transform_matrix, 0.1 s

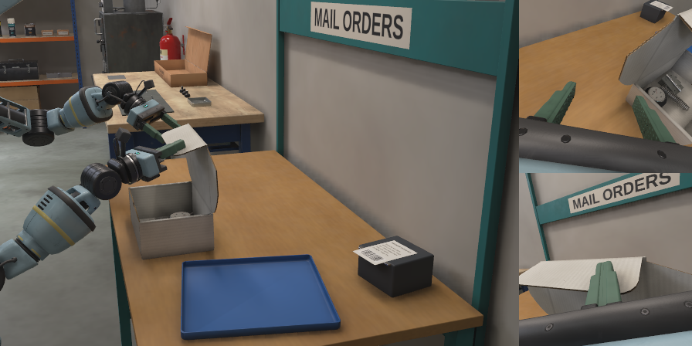R 644 -96 1059, 87 43 23, 42 -90 9, 0. L 649 247 1006, 69 -49 -53, -63 -77 -11, 80. Base. Camera 531 -1481 1421, 21 93 -30, 98 -22 -1
right matrix: -0.247 0.418 0.874 0.644 -0.013 -0.904 0.428 -0.096 0.969 0.095 0.229 1.059; gripper: 0.000
left matrix: 0.349 -0.632 0.692 0.649 -0.412 -0.767 -0.492 0.247 0.842 -0.113 -0.528 1.006; gripper: 0.080
base: 0.000 0.000 0.000

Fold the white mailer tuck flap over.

right matrix: -0.200 0.438 0.876 0.648 0.013 -0.893 0.450 -0.104 0.980 0.102 0.173 1.071; gripper: 0.038
left matrix: 0.353 -0.631 0.691 0.649 -0.411 -0.768 -0.491 0.247 0.841 -0.111 -0.530 1.006
